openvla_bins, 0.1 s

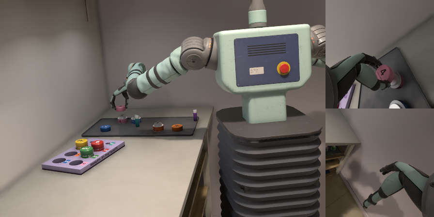R 486 -119 1822, 8 97 25, -7 -24 97, 81, tips 13 -10 103, 18 89 104, 3 90 105. L -210 -8 1921, 7 97 25, 99 -10 11, 41, tips 13 -13 105, 21 -67 105, 5 -66 105. Base. Camera 544, -8 -96 -25

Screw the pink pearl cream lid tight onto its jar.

128 128 128 128 128 128 255 128 128 128 128 128 128 128 128 128 129 131 129 128 128 128 82 128 128 128 128 128 128 128 128 128 128 128 128
